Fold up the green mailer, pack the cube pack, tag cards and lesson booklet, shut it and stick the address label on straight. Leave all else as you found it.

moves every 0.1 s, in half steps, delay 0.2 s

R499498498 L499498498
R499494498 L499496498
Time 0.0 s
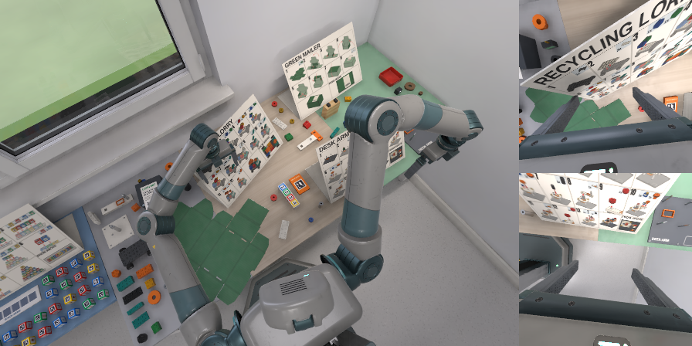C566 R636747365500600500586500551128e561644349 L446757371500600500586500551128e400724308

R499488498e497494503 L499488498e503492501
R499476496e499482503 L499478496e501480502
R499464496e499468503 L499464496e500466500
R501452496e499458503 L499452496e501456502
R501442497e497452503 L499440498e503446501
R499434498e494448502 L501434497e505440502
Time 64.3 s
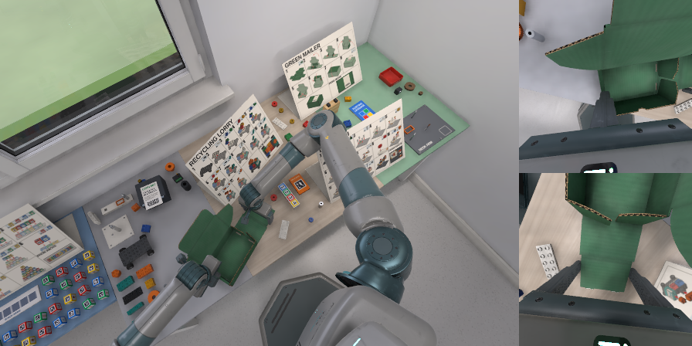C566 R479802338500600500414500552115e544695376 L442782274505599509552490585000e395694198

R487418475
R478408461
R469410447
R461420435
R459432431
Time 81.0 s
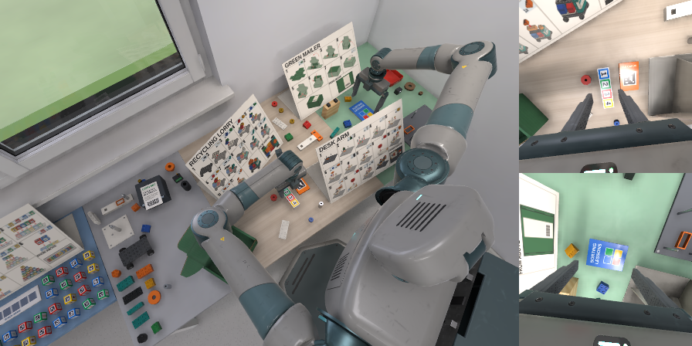C566 R611786468500600499558499418128e647668410 L513782358500600500584500554061e456695297

hold
hold
L499536503
L498574507
L499604504
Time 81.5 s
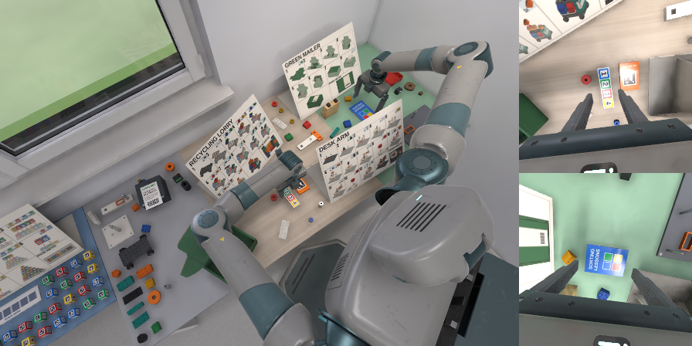C566 R612788468500600500557500418128e647668410 L513782357500600500584500554061e456695297

L499606503
L499576498
L499542498
hold
L499502498500500500464
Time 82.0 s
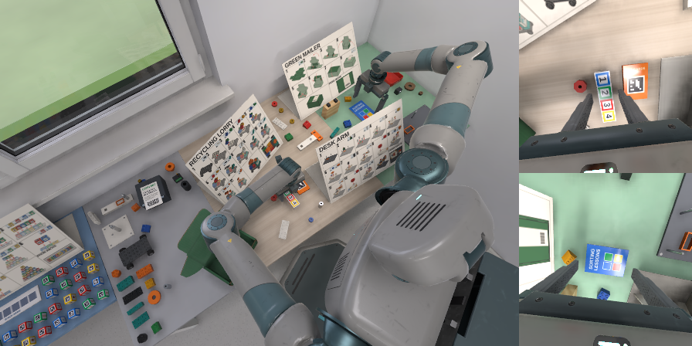C566 R612788468500600500557500418128e647668410 L513799358500600500584500554061e461706296

L501500497500500500500
L501498497
hold
hold
L501498497500500500491
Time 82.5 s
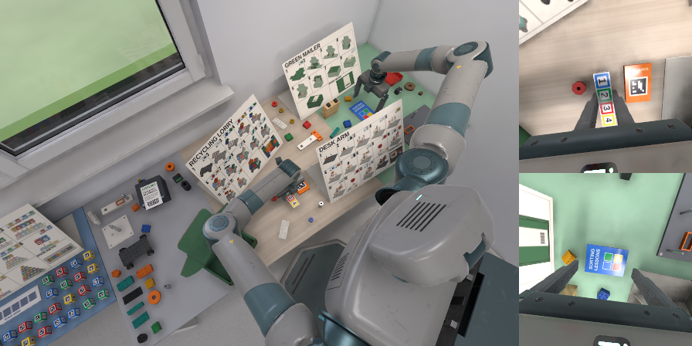C566 R612788468500600500557500418128e647668410 L513801359500600500584500554032e461706296

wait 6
L495472487500504500500e488478502
L486446473500512500500
L466414450500526500500
L445398426500538500500
L426390409500548500500
L414394398500552500500e397408421
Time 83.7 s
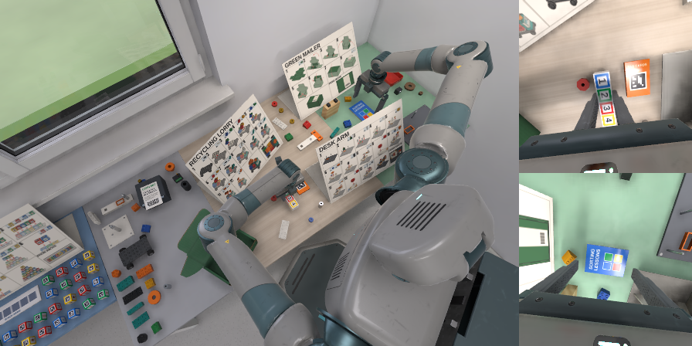C566 R612788469500600500557500418128e647668410 L510792354500600500588500547032e453699293

L404404393498556501500e398408408
L396416390498556501500e406410399
L389430388498558501500
L384446385498558501500
L381462382498558501500
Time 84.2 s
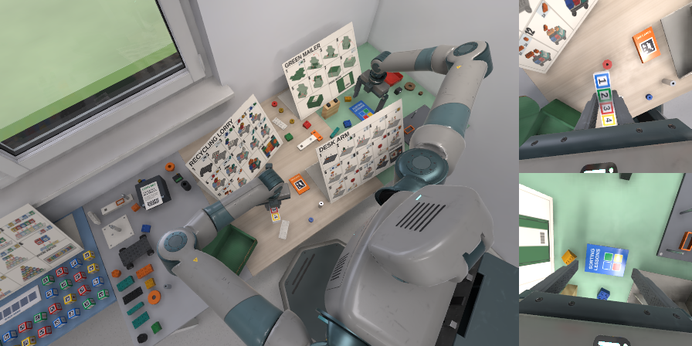C566 R612788468500600500557500418128e647668410 L493773335500600501599500513032e433681274

L380478379498556501500
L382496378498556501500e447462351
L384512377498554501500e457468352
L387530376498554501500
L396538383498550501500
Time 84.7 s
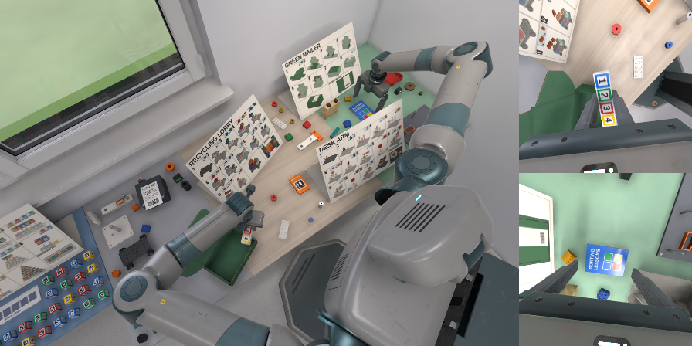C566 R612788468500600500557500418128e647668410 L469768312500600501597500474032e420672244

L426532413500536500500
L460518450
L487506479
hold
hold
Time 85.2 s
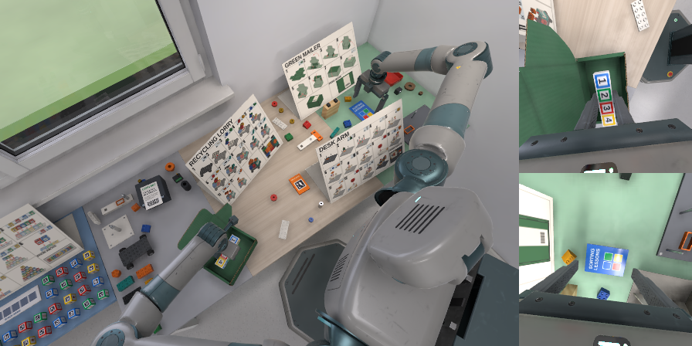C566 R612788468500600500557500418128e647668410 L453774294501600501586500450032e417671225

hold
L500544500501500504500
L498590501503500508500
L501630502e512586528
L498636501504500505500e516592522
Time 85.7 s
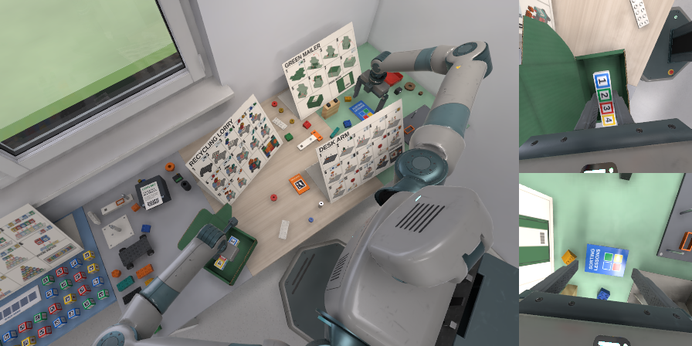C566 R612788468500600500557500418128e647668410 L453776294499600501586501449032e417675226

L500606500e514570516
L499570498
L499532498
L501512497500500500514
hold
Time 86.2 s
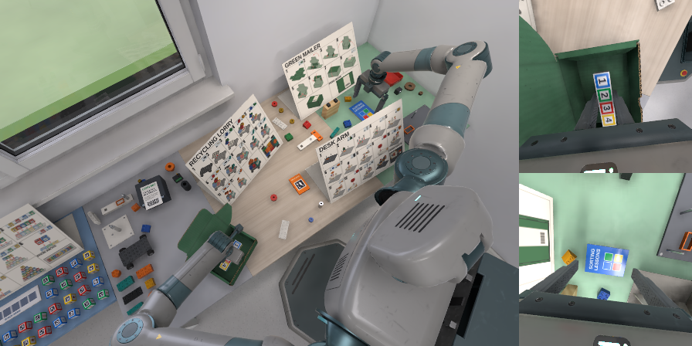C566 R612788468500600500557500418128e647668410 L453798295497600502586504449032e420688229

hold
hold
hold
hold
L499442498
L503386501502500499505
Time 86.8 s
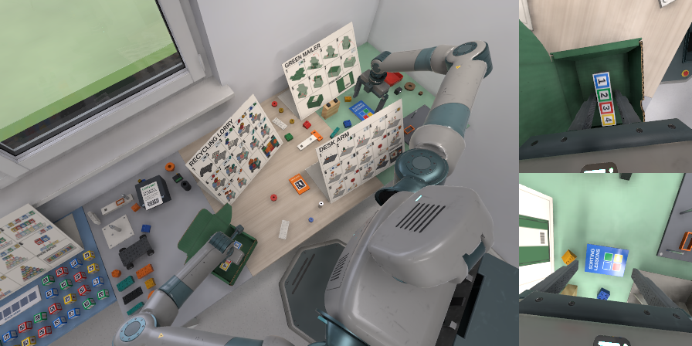C566 R612788468500600500557500418128e647668411 L453799295497600502586503449046e420688229

L520350523502504499500e486408507
L545354546503510497510e493410542
L576382580502516495500
L598410606502520495509
L614436623504522492500
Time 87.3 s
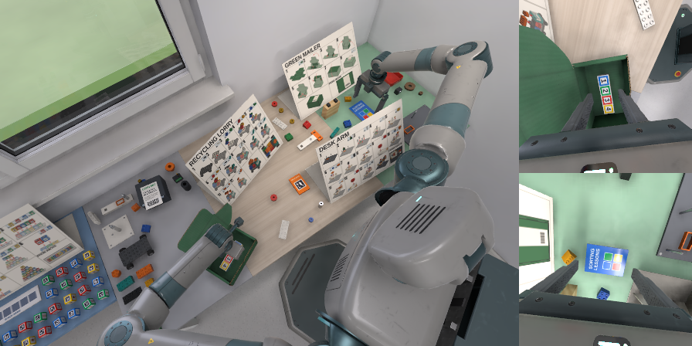C566 R612788468500600500557500418128e647668411 L458776301498600504584504446061e418674232

L623456631504524492509
L627470634504524492500e555504661
L629484635506524492508e565510657
L628498638506522494500
L628510638506522494510
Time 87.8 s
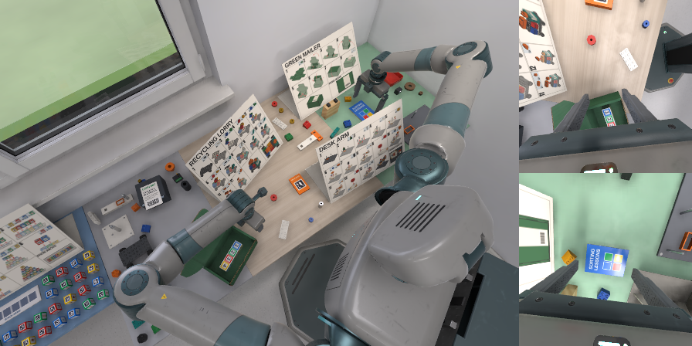C566 R612788468500600500557500418128e647668410 L481767327503600505575501433087e426672262

L629522635506522494500
L628534632506524492509e601550628
L627548628507524491500e608558617
L623562623507524491510e615566606
L621578617508524493500e621576594
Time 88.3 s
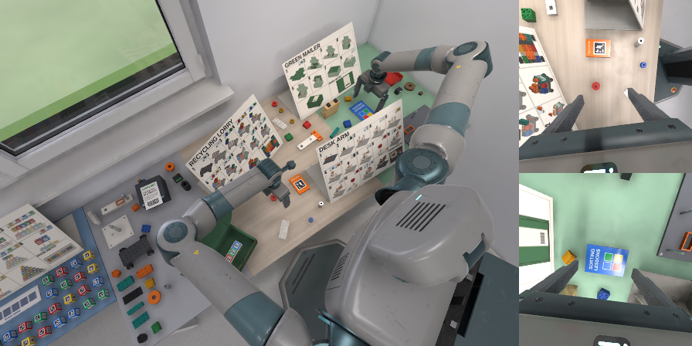C566 R612788468500600500557500418128e647668410 L506772354509599506563499423106e444680290

L611586606508524493500e620580579
L580568572507518496500
L543538540
hold
hold
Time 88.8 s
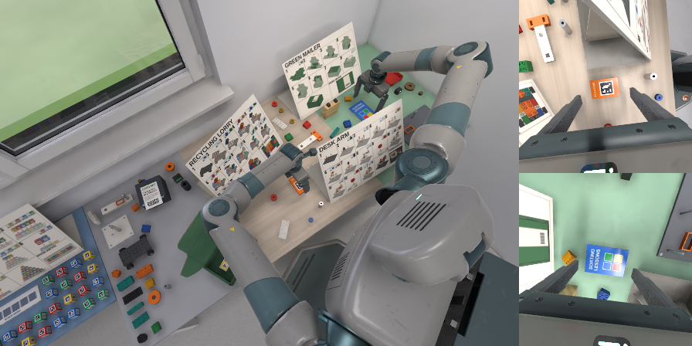C566 R612788469500600500557500418128e647668410 L526785373515599508551499414116e464692304

hold
hold
hold
L501532497
L502562495
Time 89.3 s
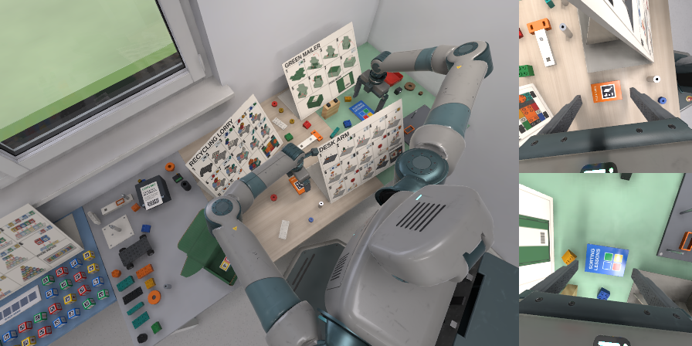C566 R612788469500600500557500418128e647668410 L526786373515599509551500414116e465693304

L502578495
L502570495
L501550497
L501536497
L501520497
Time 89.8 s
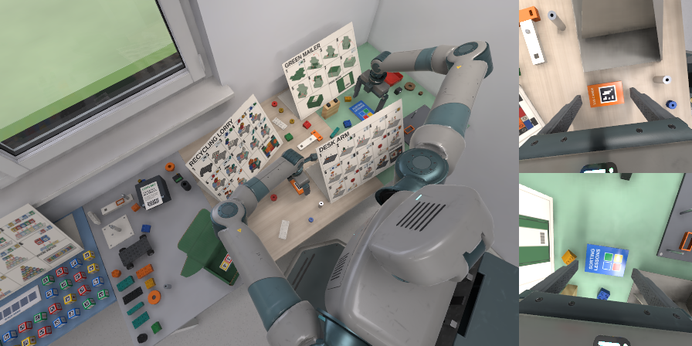C566 R612788468500600500557500418128e647668410 L526798373515599509551500414116e468701303

L501510497
hold
L501500497500500500465
hold
hold
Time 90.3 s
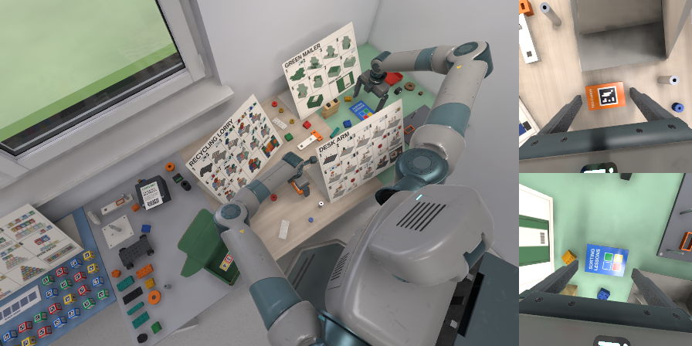C566 R612788468500600500557500418128e647668410 L526801373515598509551500414107e469703303

hold
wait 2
L492472490502492499490
L483444481502480499500e463462492
L459414461500460500500
L441398440500442500500
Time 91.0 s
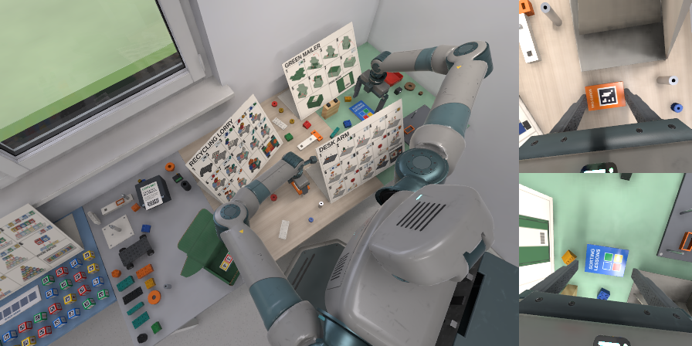C566 R612788469500600500557500418128e647668410 L526798372515598510554500416087e467701302

L425396422500428500500
L417400412500422500500
L410410406497420499500e402448418
L407422401497420499500e411456414
L403436398497420499500e417466408
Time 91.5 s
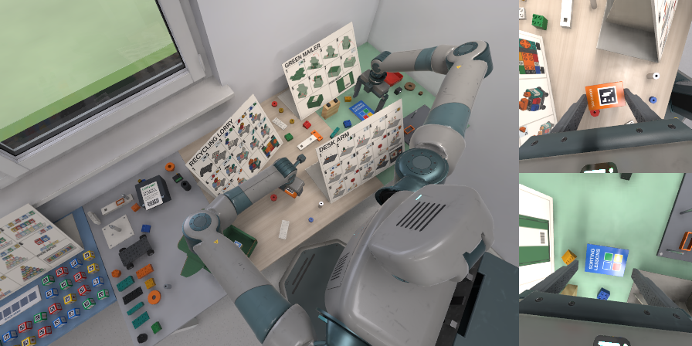C566 R612788468500600500557500418128e647668410 L512779358509598516586501449087e447689290

L402448394498420501500e421476398
L400458388499420498500e429486393
L397468385500420500500e433492386
L394480382500420500500e436496376
L391490381498420501500
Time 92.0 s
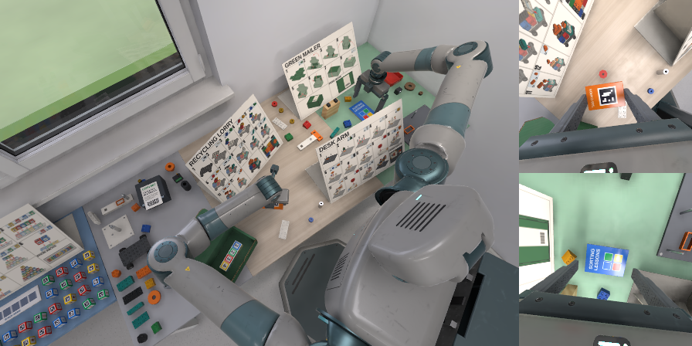C566 R612788468500600500557500418128e647668410 L490768336499598518600500507087e431684269

L391500381498418501500
L391508381497418499500
L392516378500420500500
L392526377500420500500e476518356
L392534377500420500500
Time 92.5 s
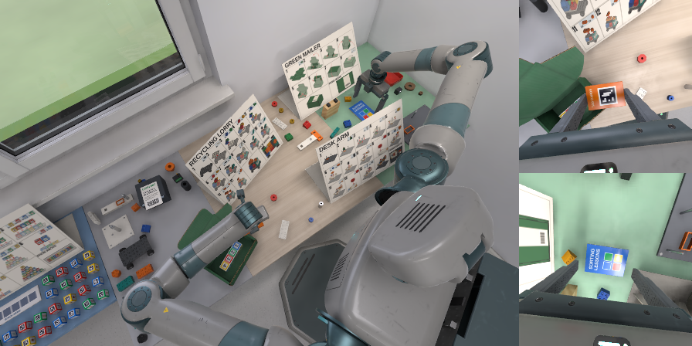C566 R612788468500600500557500418128e647668410 L471769315491598515584499554087e421686242

L398538383498424501500
L426530413498444501500
L458516451
hold
hold
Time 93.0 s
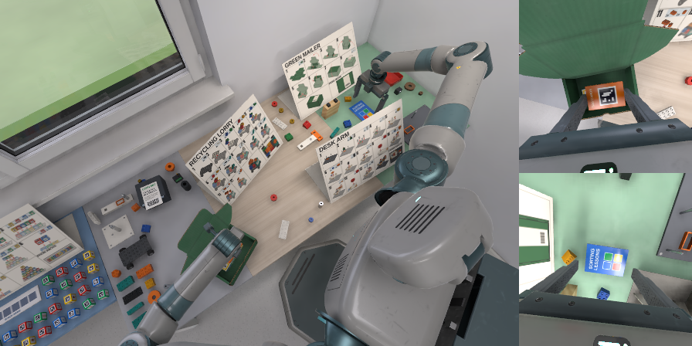C566 R612788468500600500557500418128e647668410 L453775295485599509552500586087e420690218

hold
hold
L501526496
L501556496
L501582496e514548504
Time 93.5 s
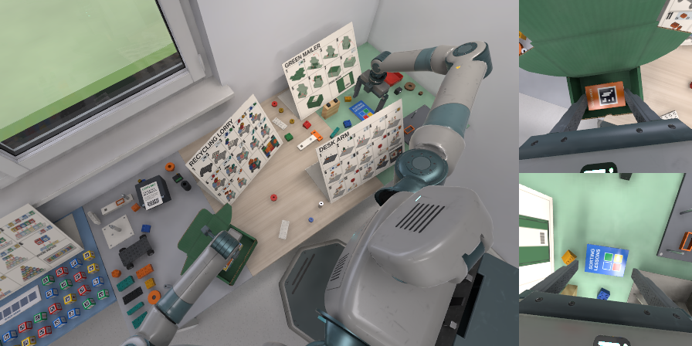C566 R612788468500600500557500418128e647668410 L452776295485598509551500586087e420690218

L501586497e514548504
L501570497e512538504
L501548497e507524502
L501526497
L499510498500500500514
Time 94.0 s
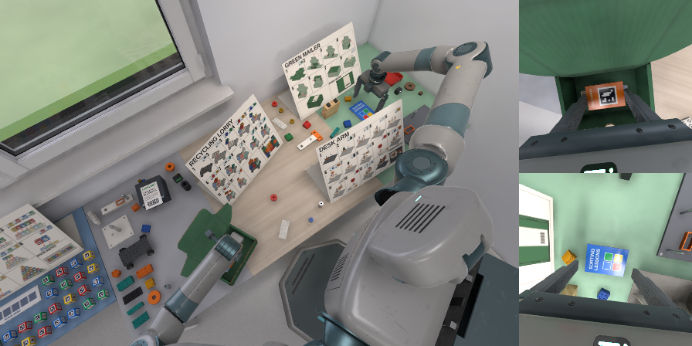C566 R612788468500600500557500418128e647668410 L453791294485599509551500586087e422699218

L501502497500500500513
hold
hold
hold
hold
R504538501 L499442498502504499500
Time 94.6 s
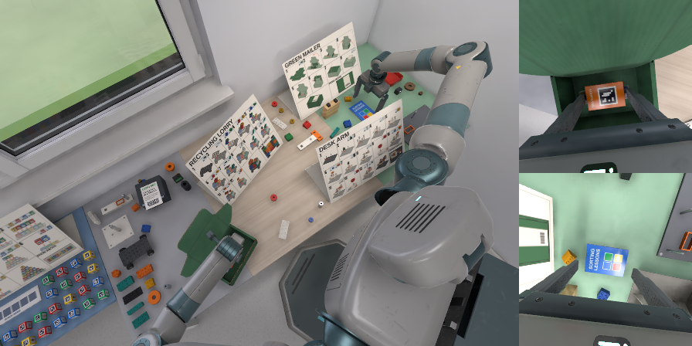C566 R612788468500600500557500418128e647668411 L453792294485598509551500586100e422699218

R508576504 L501392497501510497479
R510588503 L501372496504534494500
R505572502 L506390492505560490465e480408454
R504538499 L504410488506580487500e484410442
R501516496501500502485 L507418485507590485481e490414440
L507422485507592483500e494424441
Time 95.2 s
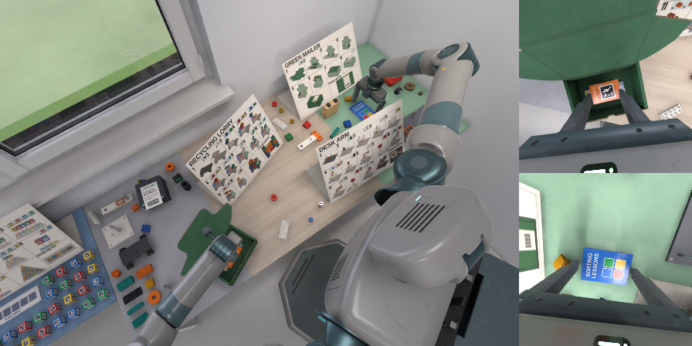C566 R613801469500600500557500418128e639673415 L453773294492599514571496570059e419685212

L508426487507588485500e497432448
L506446492506564487500e500454468
Le499474485
hold
R499498498502500499490
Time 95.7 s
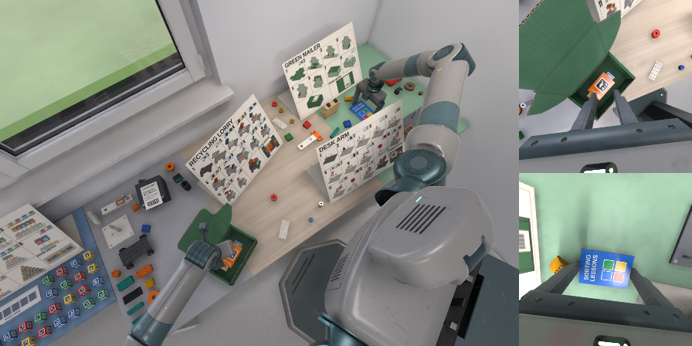C566 R613802469500600500557500418119e638674415 L454760292510598518596486525040e418673202

hold
hold
hold
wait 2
R496466493500498500500
R486432484500492500500
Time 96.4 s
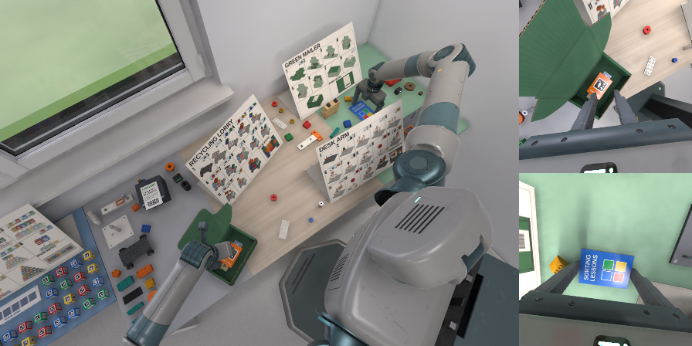C566 R613802469500600500557500418119e639674415 L454760292511598518596485524040e418673202

R471388470500484500500
R455360454501476502500 L501498496
R442346444501470502500
R434342436500468500500e565474454 Le501500502
R427346430498466501500
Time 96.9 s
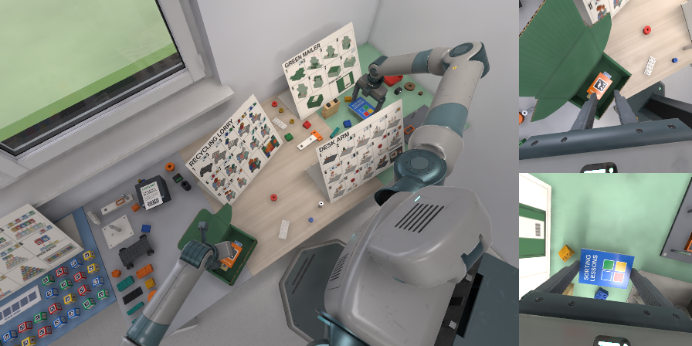C566 R608786464500600501564500423119e651666408 L454760292511598518596485524040e418673202

R421350426498464501500
R415358419497464499500
R409364413497462499500
R400372407499460498500
R397380402498460501500
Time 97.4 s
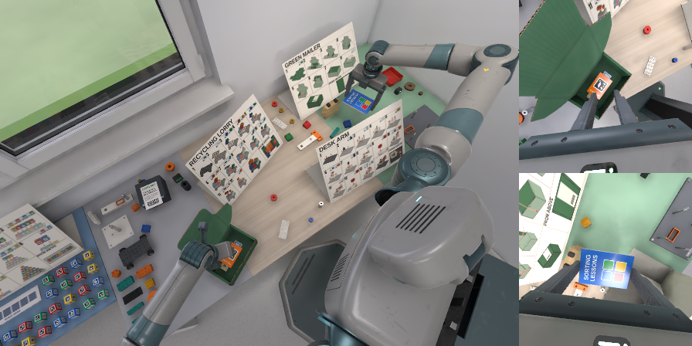C566 R593756451500600501580501440119e658664402 L454760292511598518596485524040e418673202

R391390398498458501500
R385400394498458501500
R379414387497456499500
R375424382497454499500
R372438379497454499500
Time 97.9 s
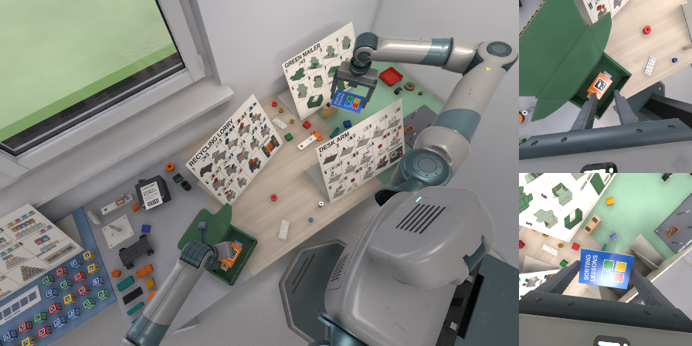C566 R572734432500600501593501465119e652663407 L454760292511598518596485524040e418673202

R370450375498454501500
R370464374498454501500e355496569 Le498500501
R369476372498452501500
R368488370498452501500
R370500367498450501500
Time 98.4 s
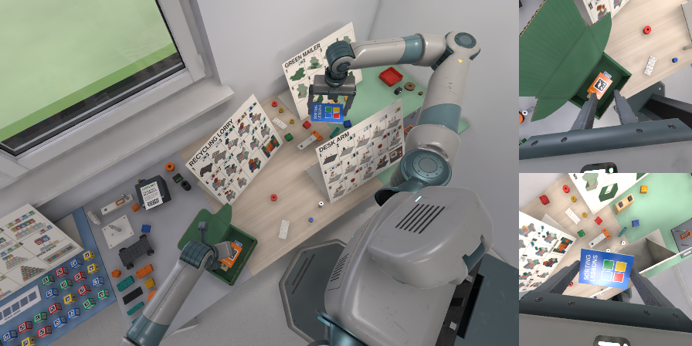C566 R546723409500600501600500495119e627664420 L454760292511598518596485524040e418673202

R373516366498452501500
R376530367498452501500
R382546367498450501500
R387558368498450501500
R394572370498450501500
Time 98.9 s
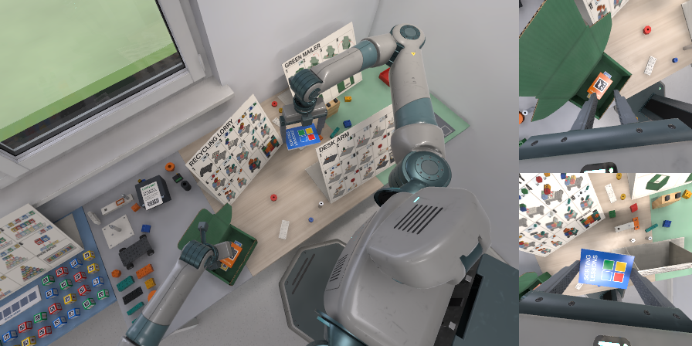C566 R521725384500600501596499528119e589664427 L454760292511598518596485524040e418672202

R399584372498450501500e318550463
R408598375499450503500
R418608380499448503500
R432620384499450503500
R443630389499450503500
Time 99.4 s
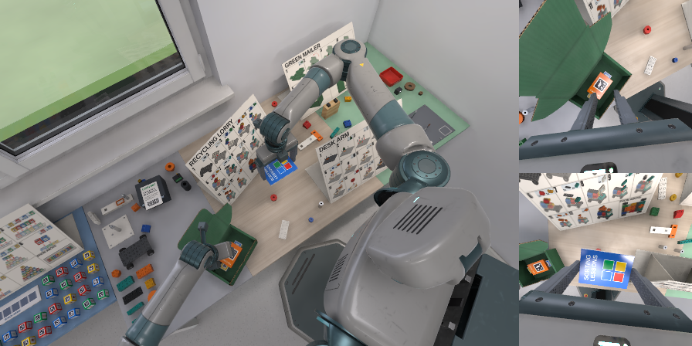C566 R500741359501600500581499559119e553674420 L454760291511598518596485524040e418672202

R456642397501450502500
R467642405501452502500e423592436
R482606434501464502500
hold
R501522489
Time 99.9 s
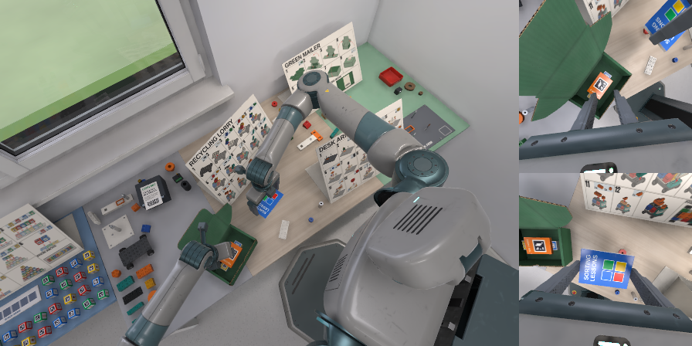C566 R489768338501600501556499583119e533692407 L454760291511598518596485524040e418672202

hold
R504500499
hold
B500503500
B502513500
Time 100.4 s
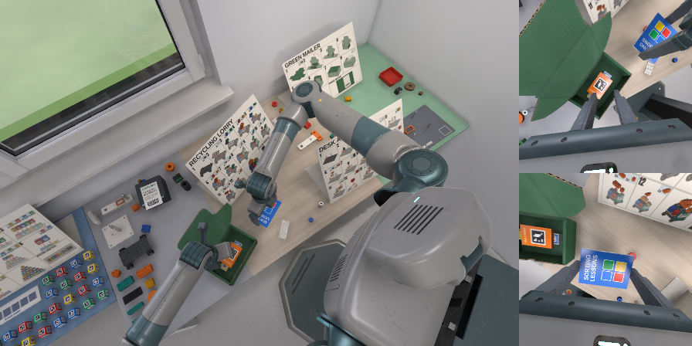C566 R489773335500600500551500586119e532694406 L454760291511598518596485524040e418672202

B503527500
B505541499
B506552499
B507560500
B508563500
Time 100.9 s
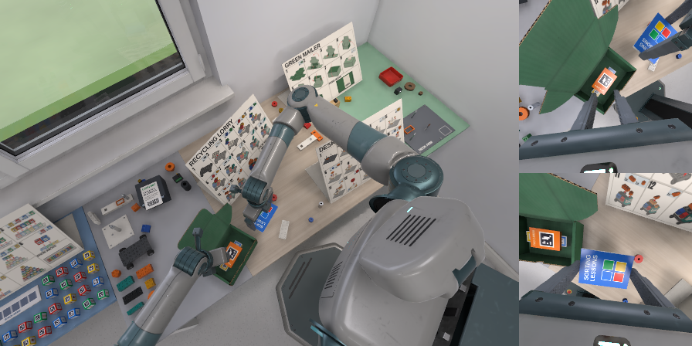C566 R481773326500600500551500586119e523694394 L447760283511598518596485524040e409672191

B508563500
B507560500
B506553500
B505543500
B504530500
